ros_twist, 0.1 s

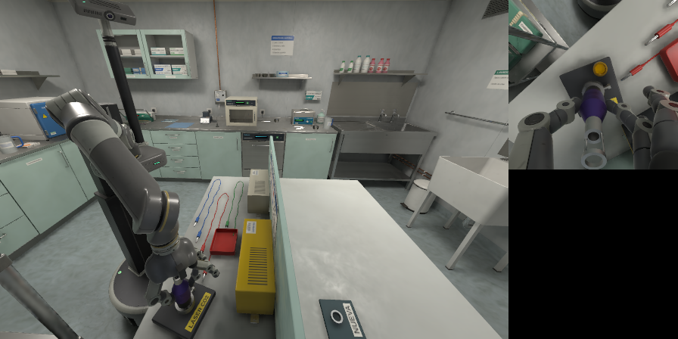R 709 -254 978, 0 1 -100, 25 97 1, 38, tips 0 -32 175, 30 94 176, 0 29 178, -30 96 176. Base. Camera 1028 -416 1506, -42 78 -46, 88 48 1

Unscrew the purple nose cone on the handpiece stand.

twist: {linear: {x: 0.000, y: 0.000, z: 0.000}, angular: {x: 0.01, y: 0.00, z: 1.18}}
gripper: {position: 0.024}
thumb: {thumb_x: 0.000, thumb_y: -0.080, thumb_z: 0.020}
index: {index_x: 0.000, index_y: 0.000, index_z: 0.000}
middle: {middle_x: 0.000, middle_y: 0.130, middle_z: 0.040}
ring: {ring_x: 0.000, ring_y: 0.017, ring_z: 0.000}
cmd_vel: {linear: {x: 0.000, y: 0.000}, angular: {z: 0.00}}
